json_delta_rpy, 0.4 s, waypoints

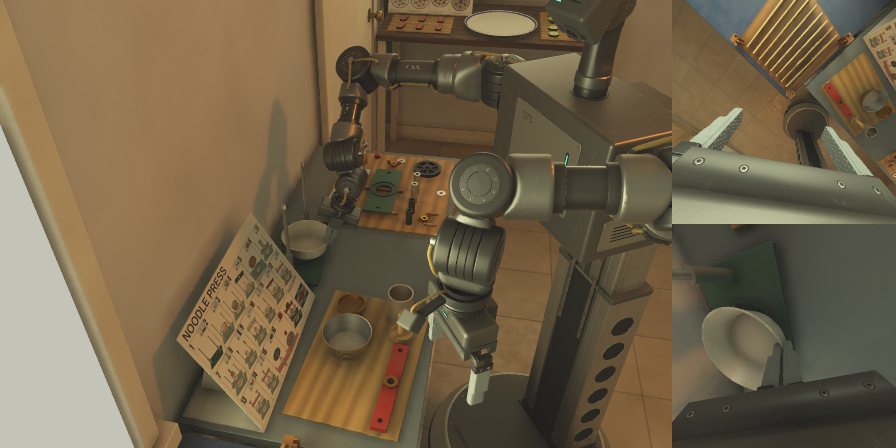R 471 -398 78, 29 -15 -94, -84 43 -33, 2. L 517 390 471, 0 0 -100, 0 -100 0, 110. Base. Camera 831 888 1168, -23 -76 -61, -95 31 -4

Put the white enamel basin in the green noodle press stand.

{"right": {"position": {"x": 19.1, "y": -17.9, "z": -9.9}, "rotation": {"roll": 0.1, "pitch": -0.7, "yaw": -1.3}, "grip": 0.00}, "left": {"position": {"x": 0.1, "y": 0.7, "z": 0.0}}}
